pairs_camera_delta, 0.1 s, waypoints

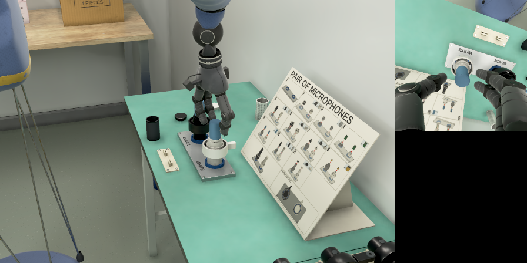R 50 -26 1349, 9 85 52, -50 -42 76, 62, tips 0 -43 176, 15 42 178, -15 41 178. Base. Camera 1576, 0 -88 -48

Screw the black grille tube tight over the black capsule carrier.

position x=-10 y=-31 z=-6 rotation rx=-1.4 ry=-12.2 rz=-6.7 grip=+1 thumb thumb_x=+0 thumb_y=-1 thumb_z=+0 index index_x=+0 index_y=+0 index_z=+0 middle middle_x=+0 middle_y=+0 middle_z=+0 | base forward=+0 left=+0 turn_left=+0.0
